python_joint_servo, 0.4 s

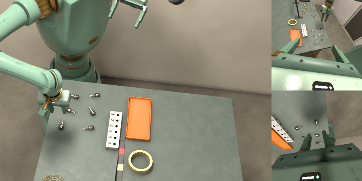R joints -53 94 56 109 -110 100 44, 383 -429 126, -5 18 -98, -81 -59 -7, 38. L joints 74 28 -45 141 102 -93 -127, 339 -22 314, 22 -80 -56, -97 -25 -3, 110. Torso joints 320. Camera 1116 -1028 1346, -36 55 -75, 76 64 11
right.servo_j([-0.929, 1.645, 0.975, 1.905, -1.914, 1.746, 0.772])
right.gripper.move(0.038)
left.servo_j([1.287, 0.484, -0.785, 2.456, 1.774, -1.621, -2.217])
left.gripper.move(0.110)
torso.move(0.320)

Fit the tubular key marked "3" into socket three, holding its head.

right.servo_j([-0.965, 1.819, 0.700, 1.714, -1.580, 1.484, 0.783])
left.servo_j([1.277, 0.485, -0.787, 2.457, 1.768, -1.619, -2.223])
torso.move(0.322)
